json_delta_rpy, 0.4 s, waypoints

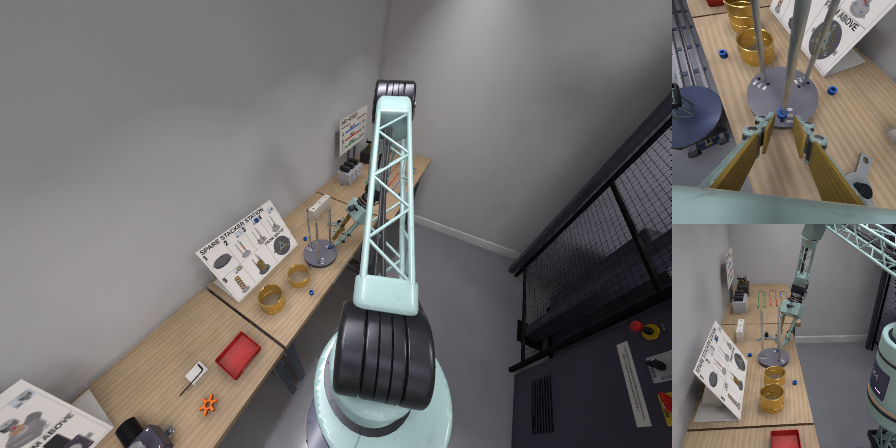R 466 -554 73, 34 52 -79, 84 -55 0, 37. Camera 25 141 987, 39 -60 -70, -84 -54 0

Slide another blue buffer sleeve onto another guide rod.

{"arm": {"position": {"x": 60.8, "y": -20.1, "z": 30.0}, "rotation": {"roll": -0.1, "pitch": 0.2, "yaw": 18.0}, "grip": 0.25}}
